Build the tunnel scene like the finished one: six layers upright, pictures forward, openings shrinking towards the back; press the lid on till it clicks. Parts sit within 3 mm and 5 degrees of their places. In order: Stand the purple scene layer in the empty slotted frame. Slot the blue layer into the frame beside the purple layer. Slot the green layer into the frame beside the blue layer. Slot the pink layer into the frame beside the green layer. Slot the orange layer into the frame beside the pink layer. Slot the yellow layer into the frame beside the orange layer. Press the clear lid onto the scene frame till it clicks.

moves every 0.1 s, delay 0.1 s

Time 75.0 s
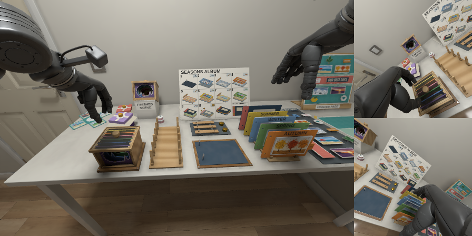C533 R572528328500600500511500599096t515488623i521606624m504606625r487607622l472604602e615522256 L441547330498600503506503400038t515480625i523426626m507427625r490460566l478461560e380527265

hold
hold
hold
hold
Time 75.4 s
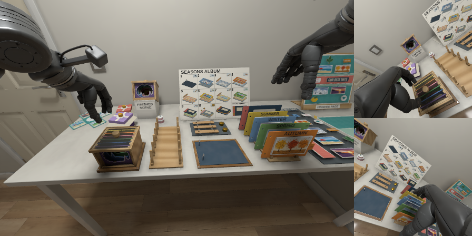C533 R572528328500600500511500599096t515488623i521606624m504606625r487607622l472604602e615522256 L442547330498600503506503400038t515480625i523426626m507427625r490460566l478461560e380527265

hold
hold
hold
hold
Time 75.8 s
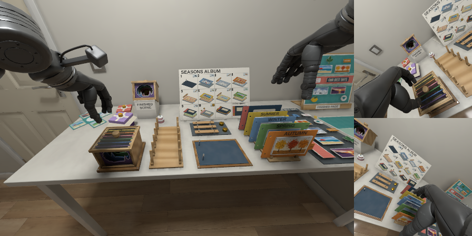C533 R572528328500600500511500599096t515488623i521606624m504606625r487607622l472604602e615522256 L442547330498600503506503400038t515480625i523426626m507427625r490460566l478461560e380527265

done
